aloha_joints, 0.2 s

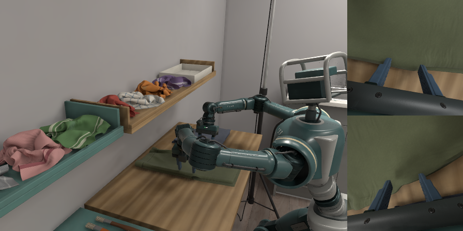R joints 95 27 -92 83 -75 79 -44, 507 -60 846, -6 26 -96, 99 15 -1, 56. L joints 112 49 -113 103 -70 67 -32, 471 184 849, 6 -26 -96, -98 -18 -1, 57. Torso joints 247. Base. Camera -111 1175 1509, 52 -79 -33, -83 -55 1
[1.950, 0.862, -1.981, 1.805, -1.227, 1.168, -0.553, 0.52, 1.650, 0.475, -1.611, 1.454, -1.302, 1.386, -0.764, 0.51, 0.247, 0.000, 0.000, 0.000]

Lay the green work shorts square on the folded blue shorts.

[1.941, 0.859, -1.980, 1.797, -1.218, 1.174, -0.568, 0.52, 1.644, 0.466, -1.612, 1.445, -1.309, 1.383, -0.792, 0.51, 0.247, 0.000, 0.000, 0.000]
